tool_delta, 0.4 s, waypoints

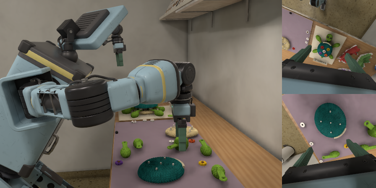R 115 302 772, 1 100 -1, 6 1 100, 110. L -130 124 1571, 7 99 -7, -22 8 97, 110. Base. Camera 440, -1 19 98, 100 3 0

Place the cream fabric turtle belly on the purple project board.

R500500500500500500500 L496507510514494477500
